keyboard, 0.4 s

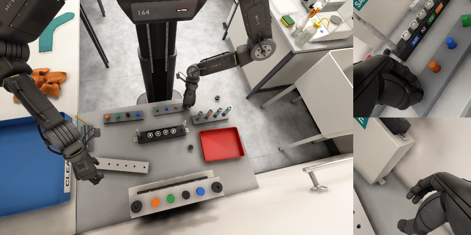R -242 637 32, 0 100 0, 36 0 -93, 36, tips 12 15 104, 20 64 106, 6 64 105, -8 34 55, -18 33 50. L 108 800 390, -1 100 -4, 14 4 99, 6, tips 13 -31 104, 20 -48 105, 5 -49 106, -8 -34 55, -18 -33 49. Base. Camera 829, 7 93 36, 100 -8 0

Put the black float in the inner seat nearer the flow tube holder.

L> r14 x6 thumb 0 -2 -1 index 0 3 -1 middle 0 3 -1 ring 0 0 -1 little 0 0 -1
